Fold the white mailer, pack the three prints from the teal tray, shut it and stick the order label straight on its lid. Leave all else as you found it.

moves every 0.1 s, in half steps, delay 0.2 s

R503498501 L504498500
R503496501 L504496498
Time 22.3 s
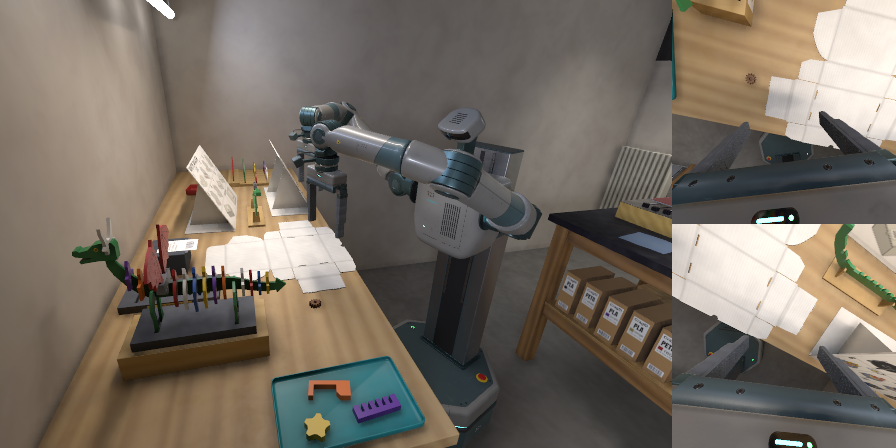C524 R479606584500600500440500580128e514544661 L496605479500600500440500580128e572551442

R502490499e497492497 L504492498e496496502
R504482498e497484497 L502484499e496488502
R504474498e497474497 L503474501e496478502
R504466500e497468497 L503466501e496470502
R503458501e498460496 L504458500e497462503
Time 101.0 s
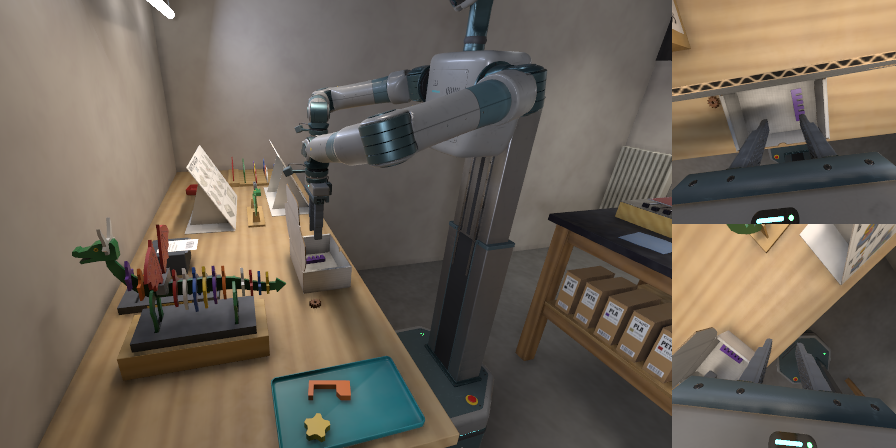C524 R487600561500600500562500578044e491528646 L489618494500600500473500596066e529529424

L531494370500510500500e573474410
L528498369499510498508
L526500368499510498500
L524500368499508498509
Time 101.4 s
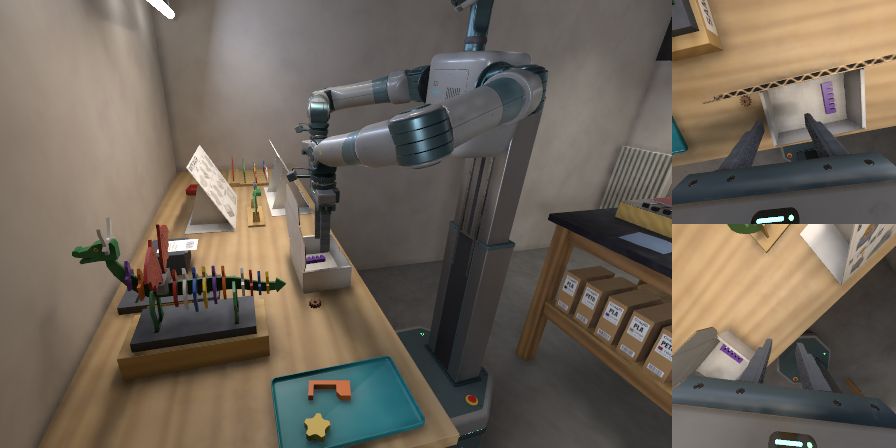C524 R487599561500600500562500578044e491528646 L495616472499600500479500598084e541524408

L521502367500508500500
L517502367500506500507e576486441
L515504368500506500500e570486451
L512504367500506500500e564486458
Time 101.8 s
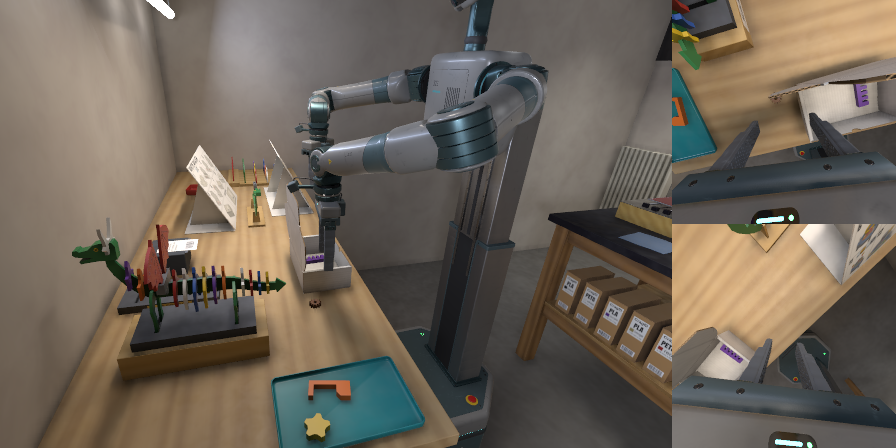C524 R487599561500600500562500578044e491528646 L498616450500600500485500599100e555522395

L510506368498506501500e560490464
L508506367498506501500
L506506368
L504506369500504500500
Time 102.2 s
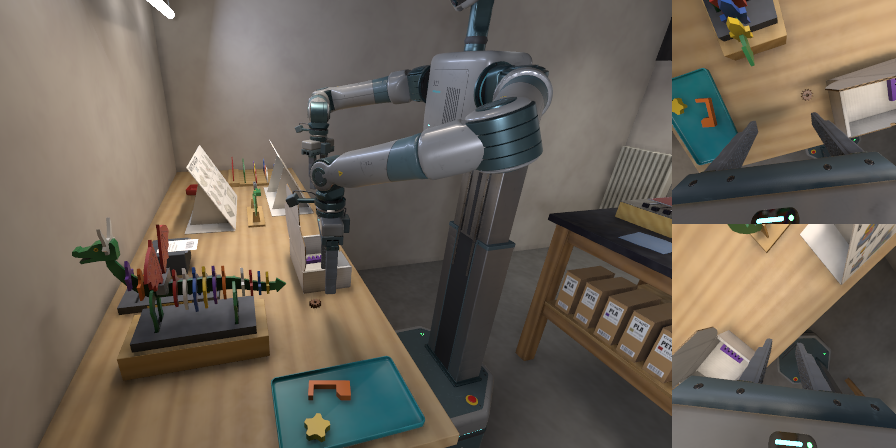C524 R487599561500600500562500578044e491528646 L500617425500600500488500599100e570519385

L504506369
L504506369498504501500e527498488
L506504368e522498490
L508504367e516500493
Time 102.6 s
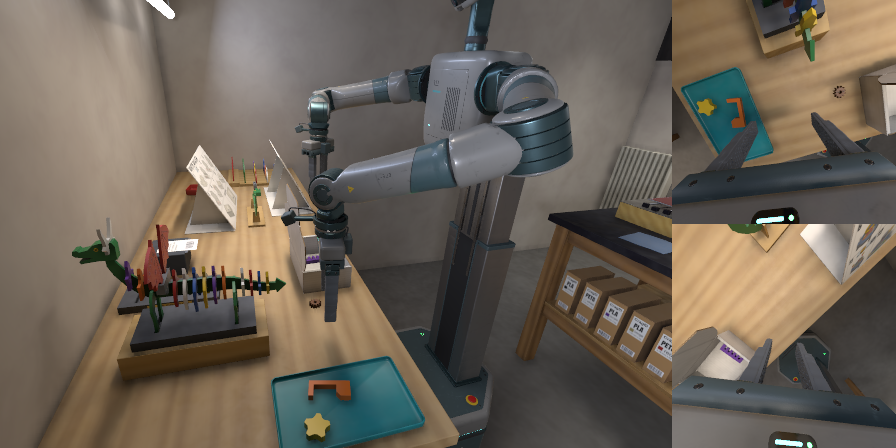C524 R487599561500600500562500578044e491528646 L501619405500600501490499600100e576519382

L510502368e511504495
L510502392
L507498433
hold
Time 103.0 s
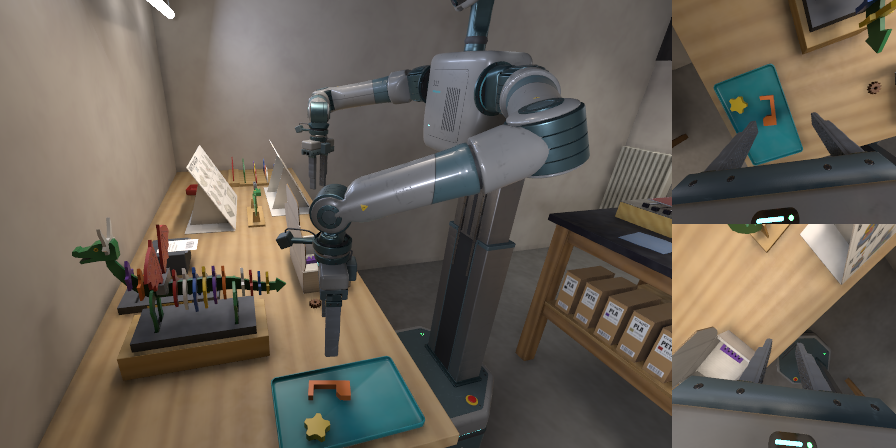C524 R487599561500600500562500578044e491528646 L502620383500600501491499600100e580519380

hold
hold
hold
hold
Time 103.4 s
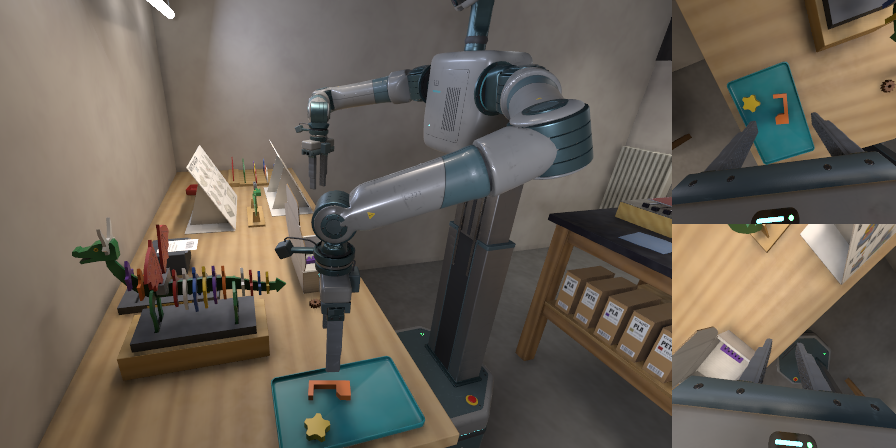C524 R487599561500600500562500578044e491528646 L502620377500600500491500600100e582519380

hold
L502498504
hold
hold
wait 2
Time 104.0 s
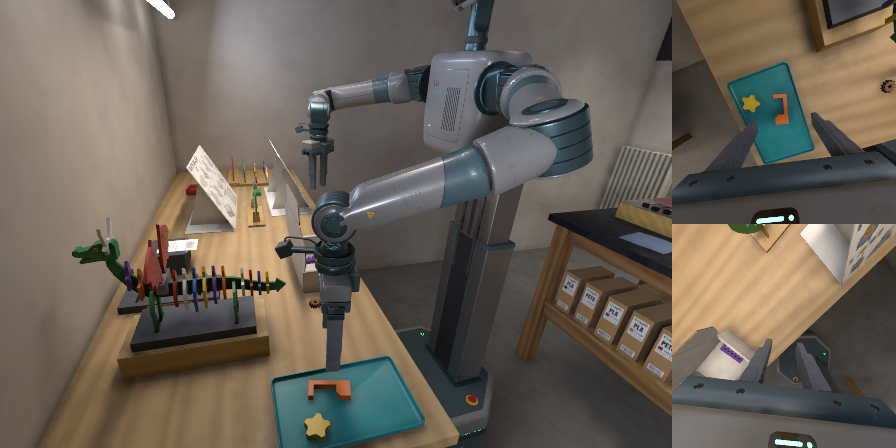C524 R487599561500600500562500578044e491528646 L502620377500600500491500600100e582519380

L502544505500502500460
L501590508500502500460
L501626508500502500460
L501626506500500500474
L502606504e468558530
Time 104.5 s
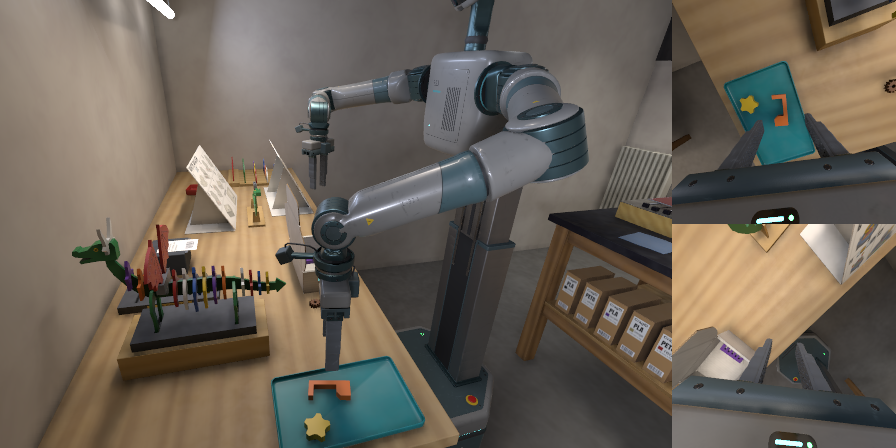C524 R487599561500600500562500578044e491528646 L502626377500600500492500600062e580522381

L504580505e474544525
L503544503
L503520503
hold
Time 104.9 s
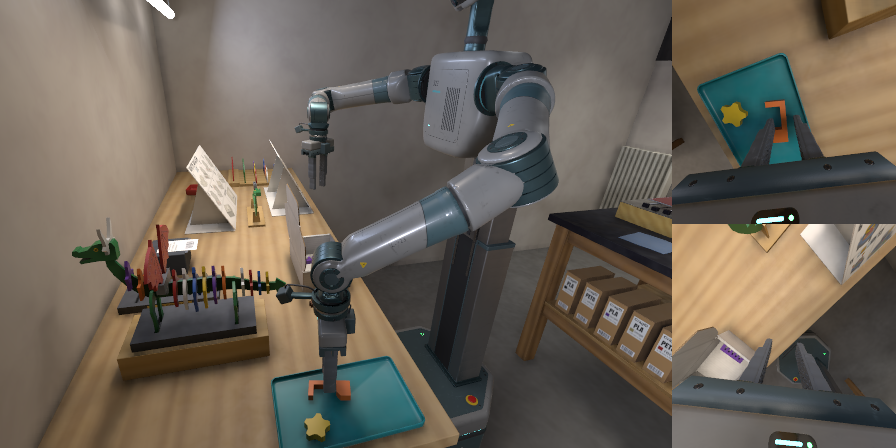C524 R487600561500600500562500578044e491528646 L502645378500600501492499600036e575533386

hold
hold
L501496502500500500464
hold
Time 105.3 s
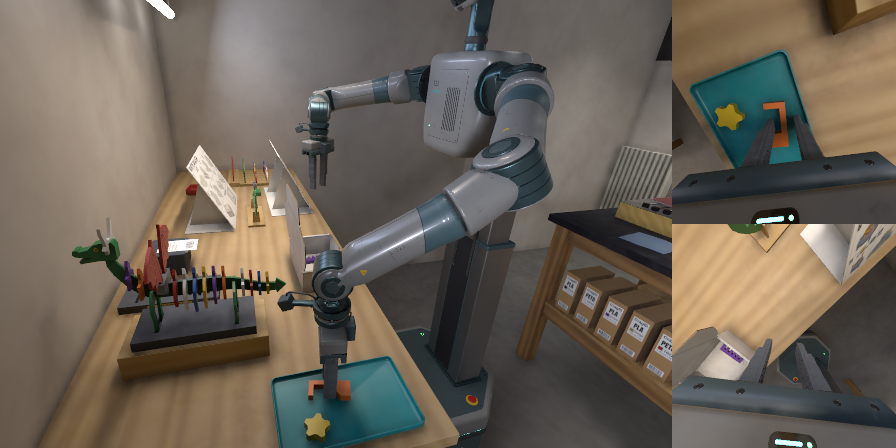C524 R487599561500600500562500578044e491528646 L502648378500600500492500600036e574534386

hold
hold
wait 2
L503452503
L503408507
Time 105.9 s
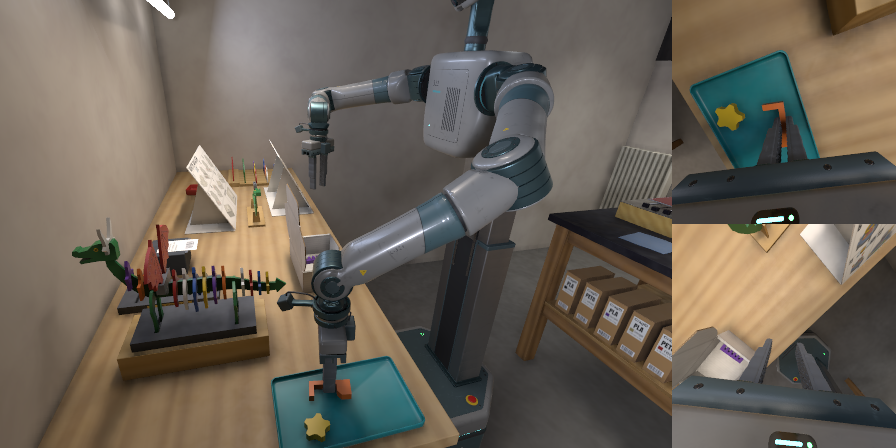C524 R487599561500600500562500578044e491528646 L502648378500600500492500600009e574534386

L505380531
L508390562e519438478
L512422600500498500500
L512452622500496500500
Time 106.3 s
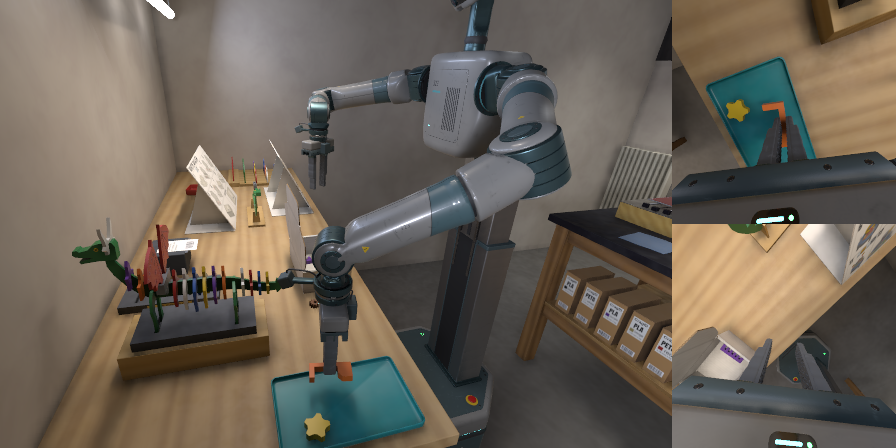C524 R487599561500600500562500578044e491528646 L502635381500600500492500600009e578528383

L512476637501494497500
L508488644501494497500
L506492644502494499500e458506519
L506494644502494499500e451504522
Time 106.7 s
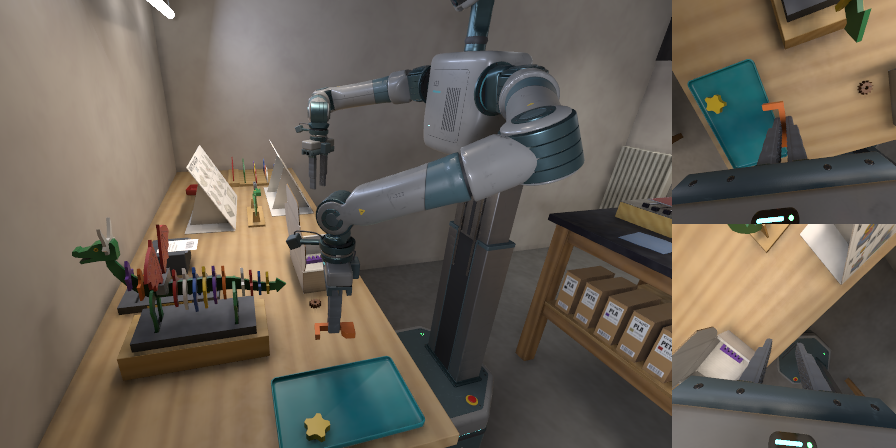C524 R487599561500600500562500578044e491528646 L504626400500600500490500599009e579522381

L504492643502492499500
L501492642500492500500
L496490642500490500500
L495490643500490500500
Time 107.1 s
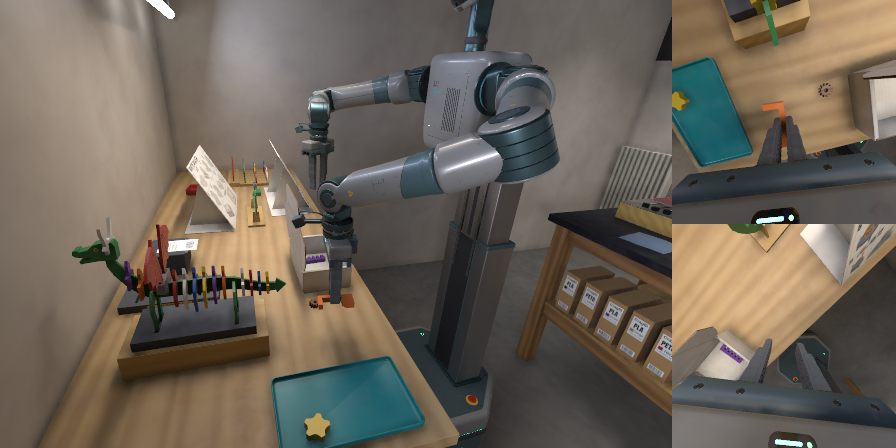C524 R487599561500600500562500578044e491528646 L504626424500600500486500599009e572523384

L490486643502488499500e421514553
L488484642502488499500e417512560
L482482640503486501500e414510568
L477482638501486502500
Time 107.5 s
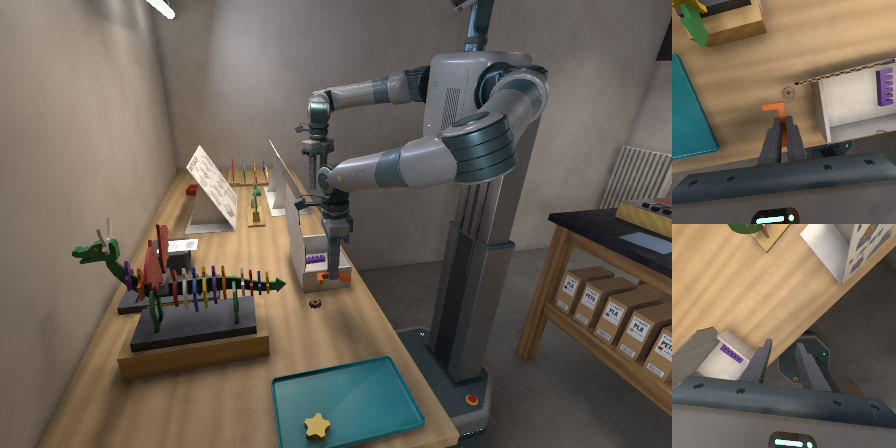C524 R487599561500600500562500578044e491528646 L502624448500600500479501598009e561526391

L460486630501484502500
L449500615500484500500
L454544578
L469588543e467558559
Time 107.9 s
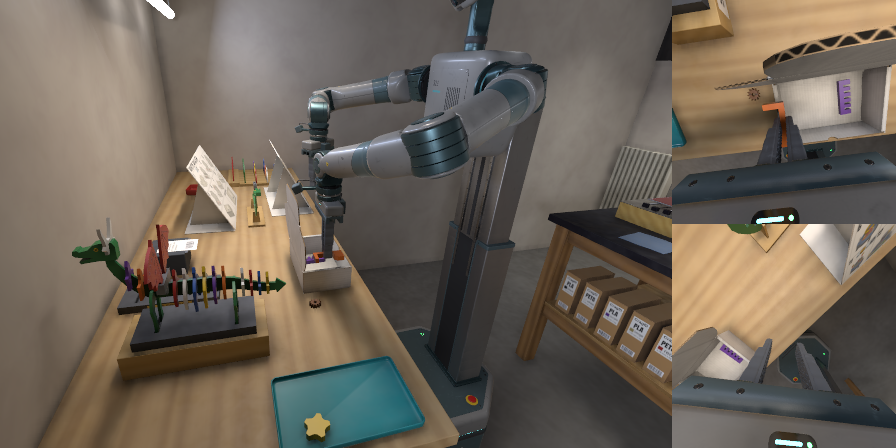C524 R487599561500600500562500578044e491528646 L497621471500600500471500596009e547527403

L488618512501498502500e490568540
L498620501
L503600497
L503574497
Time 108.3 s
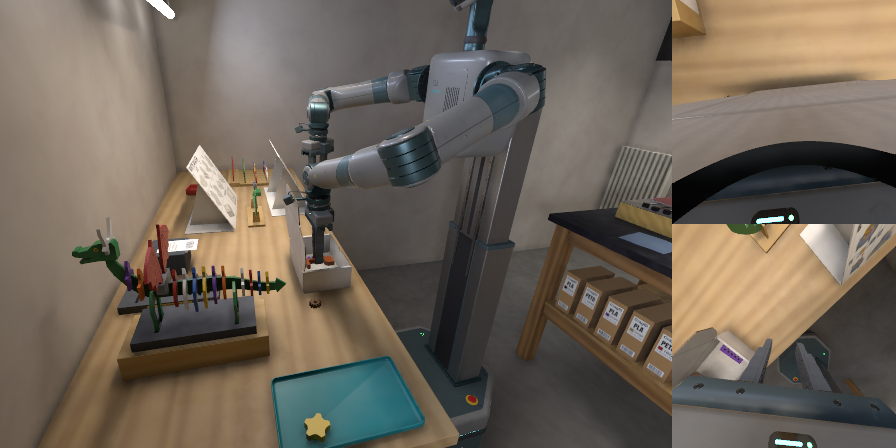C524 R487600561500600500562500578044e491528646 L492635479501600500467500594009e539536414

L502542499
hold
hold
hold
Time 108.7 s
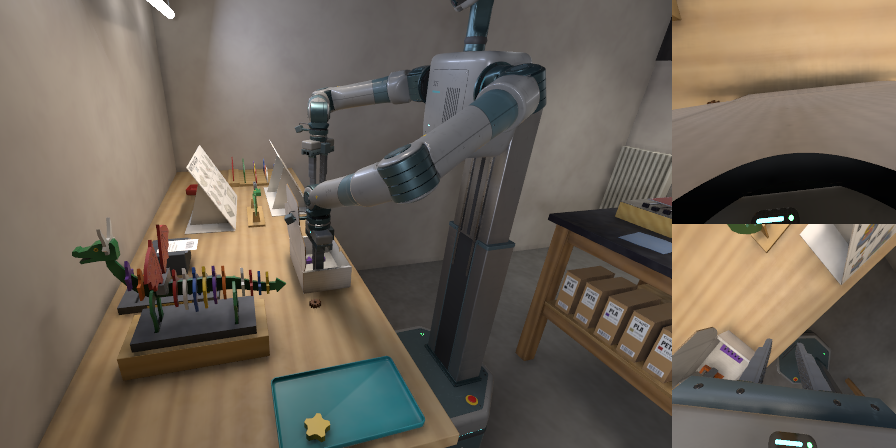C524 R487599561500600500562500578044e491528646 L492648479500600500467500594009e540545418

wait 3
L503498497
hold
L503498497
hold
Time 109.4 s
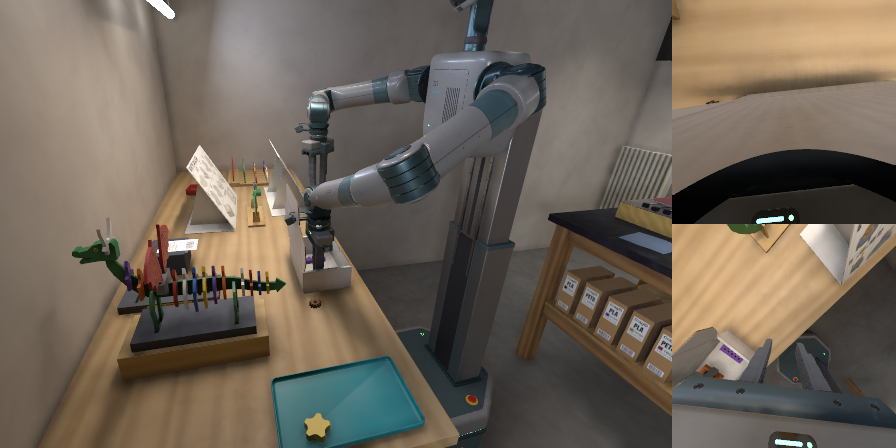C524 R487600561500600500562500578044e491528646 L492648478500600500467500594009e540545417

hold
L502498499500500500512
hold
hold
hold
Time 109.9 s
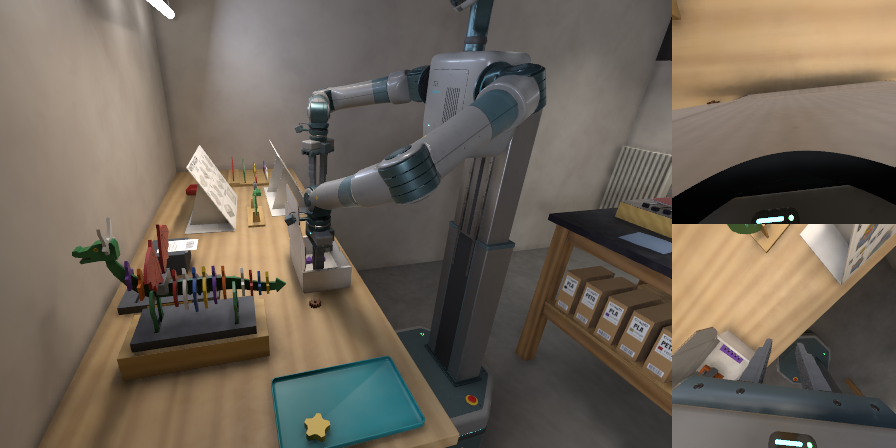C524 R487599561500600500562500578044e491528646 L492648478500600500467500594017e540545417

L502474499
L502430499
L505386498500498500500e496434471
L511364495500496500500e496420467
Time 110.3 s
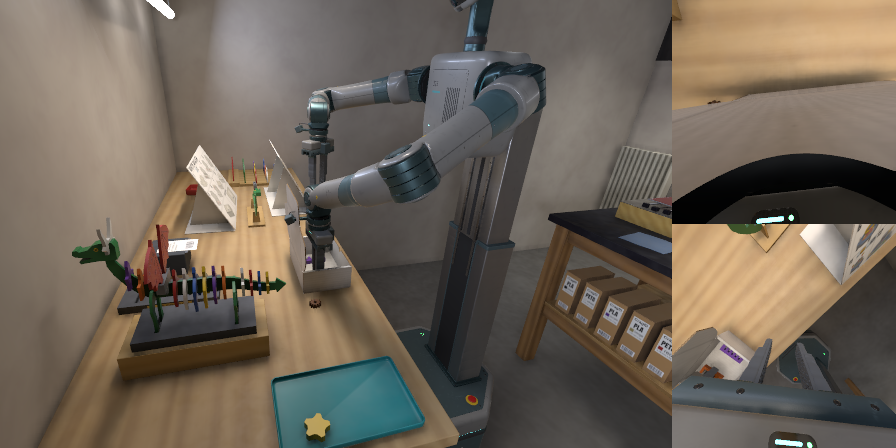C524 R487600561500600500562500578044e491528646 L492646478500600500467500594021e540544417

L531370481500488500503e511422456
L558388463498478501500
L574414436498468501513
L579440409499460503500
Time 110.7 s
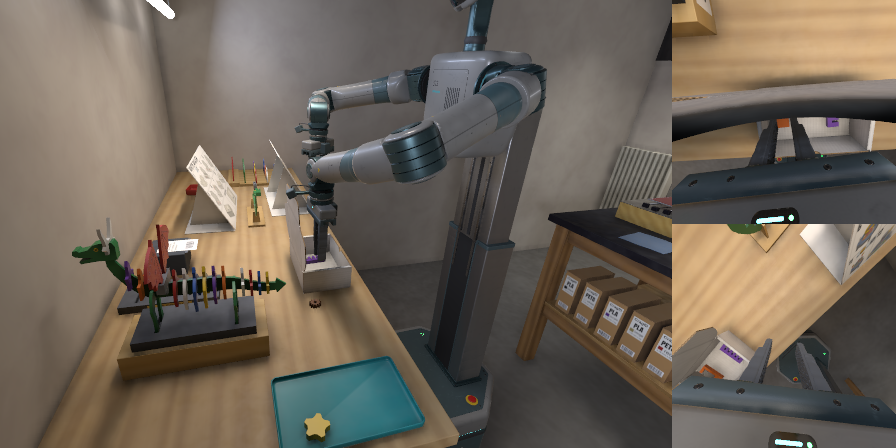C524 R487600561500600500562500578044e491528646 L494625477499600500464500593024e540533411

L569462385499458503512
L553480370499456503500e600478420
L537490364496458502512
L525496361496456502500
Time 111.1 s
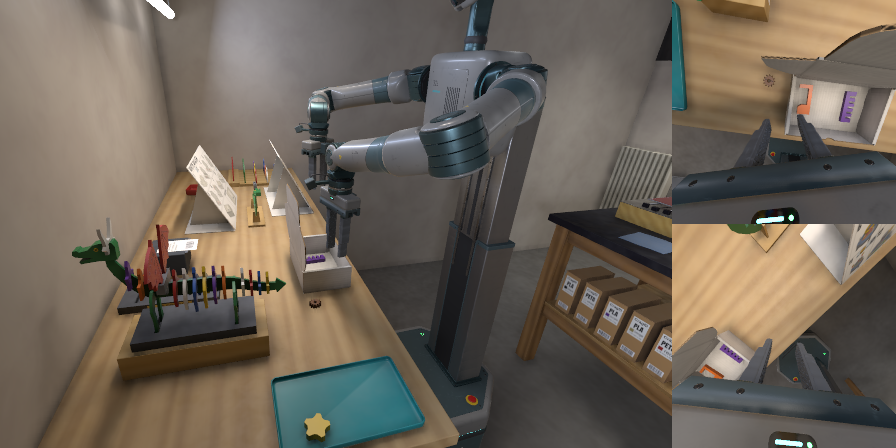C524 R487599561500600500562500578044e491528646 L506615461497600499444499583049e553526397

L516500361496456502512
L511502359496454502500
L506504359496456502512e570488466
L504506358496456502500e562486472
